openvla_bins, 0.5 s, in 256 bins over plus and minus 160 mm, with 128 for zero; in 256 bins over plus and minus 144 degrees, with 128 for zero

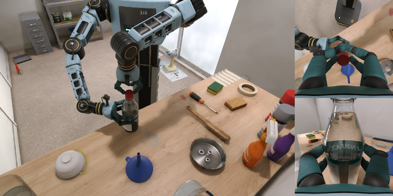R -70 69 776, 99 13 -7, -14 67 -73, 62, tips 19 -39 131, 19 40 131, -19 40 131, -19 -39 131. L -74 -42 700, -2 53 85, 100 -2 4, 0, tips 19 9 126, 19 -2 124, -19 -23 131, -19 21 130. Camera 701, 1 -73 -68

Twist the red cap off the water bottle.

128 128 128 128 128 128 108 128 128 128 128 128 128 128 128 128 128 128 128 126 126 126 128 122 123 60 128 128 128 128 128 129 128 131 128 128 128 129
